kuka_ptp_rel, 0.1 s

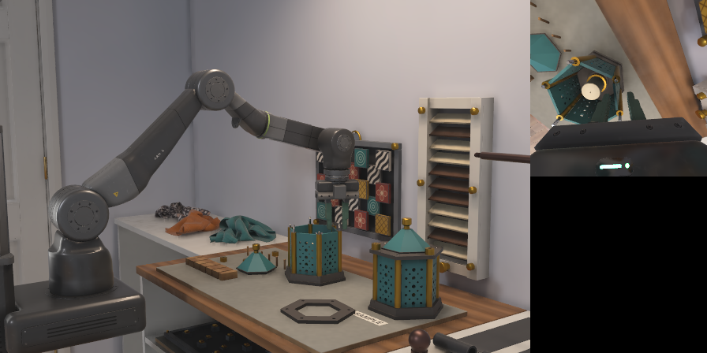R joints 5 57 48 0 75 -68, 723 -118 975, 0 0 -100, 89 -45 0, 30. Torso joints 484. Base. Camera -364 -1486 1325, 53 84 -12, 85 -53 -1

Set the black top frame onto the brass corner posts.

PTP_REL {A1 0.02, A2 0.19, A3 0.15, A4 0.00, A5 -0.35, A6 -0.02}
